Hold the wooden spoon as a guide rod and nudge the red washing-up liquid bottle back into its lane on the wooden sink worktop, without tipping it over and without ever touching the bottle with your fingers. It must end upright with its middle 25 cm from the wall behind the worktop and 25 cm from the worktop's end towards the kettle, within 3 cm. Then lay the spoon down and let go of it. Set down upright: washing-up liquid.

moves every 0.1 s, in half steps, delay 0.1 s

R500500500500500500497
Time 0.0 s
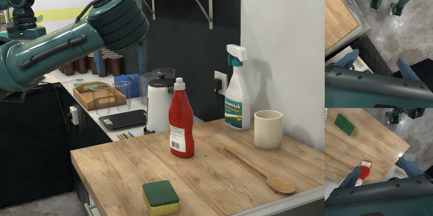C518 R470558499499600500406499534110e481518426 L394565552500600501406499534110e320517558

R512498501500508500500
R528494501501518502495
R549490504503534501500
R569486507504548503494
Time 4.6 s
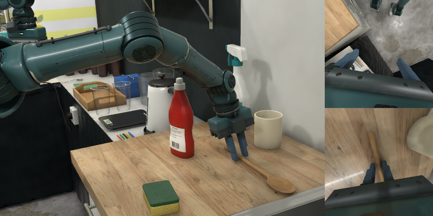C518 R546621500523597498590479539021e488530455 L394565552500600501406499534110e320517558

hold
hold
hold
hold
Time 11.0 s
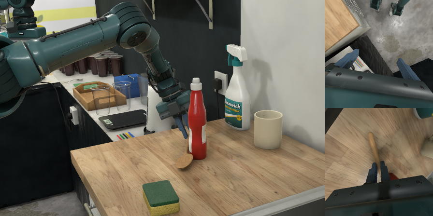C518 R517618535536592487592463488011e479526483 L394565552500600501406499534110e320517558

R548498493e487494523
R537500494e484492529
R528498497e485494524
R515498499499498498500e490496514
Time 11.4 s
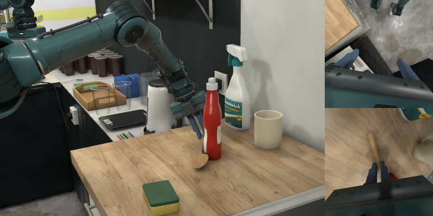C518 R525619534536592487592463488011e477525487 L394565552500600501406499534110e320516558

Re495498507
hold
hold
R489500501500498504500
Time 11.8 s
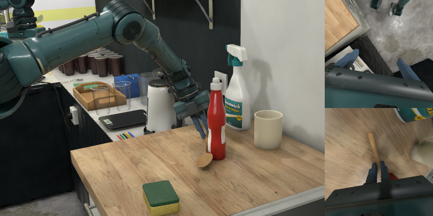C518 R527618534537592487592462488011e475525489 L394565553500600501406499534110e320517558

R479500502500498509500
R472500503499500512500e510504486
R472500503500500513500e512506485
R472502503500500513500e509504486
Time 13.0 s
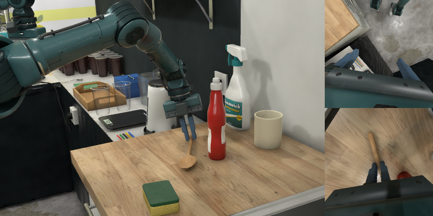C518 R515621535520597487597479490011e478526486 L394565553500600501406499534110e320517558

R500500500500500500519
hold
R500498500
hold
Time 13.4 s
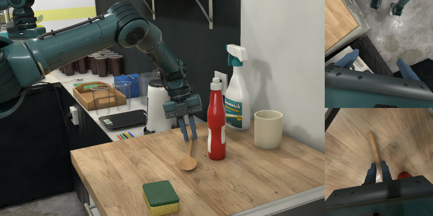C518 R515621535519597488597479490025e478526485 L394565553500600501406499534110e320517558

hold
hold
R500500500500500500504
hold
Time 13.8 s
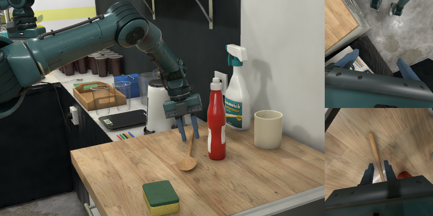C518 R515620535519597488597479490030e478526485 L394565553500600501406499534110e320517558

R500496500500500500505
R496482502
R495466507500500500504
R490446516
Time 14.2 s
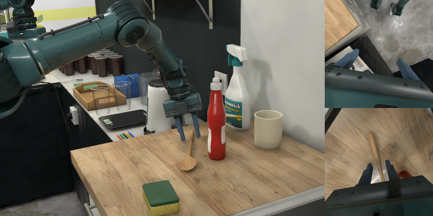C518 R514619535519597488597479490037e478525485 L394565553499600501406499534110e320517558

R487430527500500500504
R486422541
R487422549500500500503e484488522
R488428551e483496524
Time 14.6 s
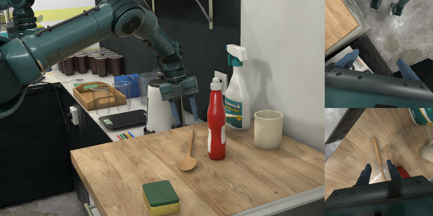C518 R512603542519597488597479490048e474518487 L394565552500600501406499534110e320517558

R490438546e483498527
R492454536
R494468523
R498484510
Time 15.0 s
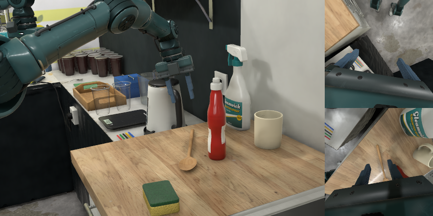C518 R510592550519597488597479490048e471518491 L394565552500600501406499534110e320516558

hold
hold
hold
hold
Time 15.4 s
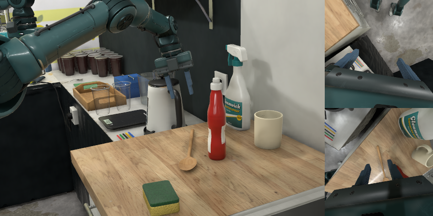C518 R510590552519597488597479490048e470518492 L394565553500600501406499534110e320517558

hold
hold
hold
hold
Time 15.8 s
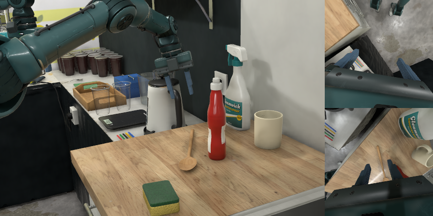C518 R510590552520597488597479490048e471518492 L394565553500600501406499534110e320517558

hold
hold
hold
hold
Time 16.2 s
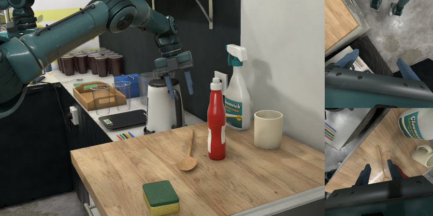C518 R510590552520597488597479490048e471518492 L394565553500600501406499534110e320517558

done
